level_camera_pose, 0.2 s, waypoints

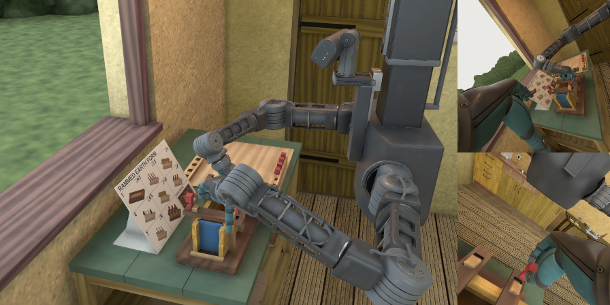R 41 860 1312, -1 100 0, 95 1 -31, 17, tips 15 30 124, 23 61 126, 6 62 126, -10 42 56. L -19 671 974, -11 96 24, 38 26 -89, 96, tips 15 12 123, 21 -106 124, 4 -106 125, -13 -107 122. Base. Camera 1104, 0 46 89, 100 0 0
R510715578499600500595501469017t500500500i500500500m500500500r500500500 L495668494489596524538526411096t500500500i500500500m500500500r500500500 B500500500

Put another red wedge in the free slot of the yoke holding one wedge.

R510718579498600500595502470002t501516495i499491497m499492497r500500501
